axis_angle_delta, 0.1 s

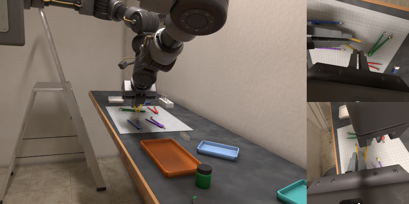R 487 -8 60, 21 72 -67, 96 -27 0, 5. L 531 23 66, 0 0 -100, 22 98 0, 7. Base. Camera 105 -786 257, 50 84 -21, 87 -50 6

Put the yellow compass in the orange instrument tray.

right position: 0.0 0.0 0.0; gripper: 0.0
left position: 0.0 0.0 -0.1; rotation: 0.00 0.00 -1.00 1.0; gripper: 0.0
base: 0.0 0.0 0.0
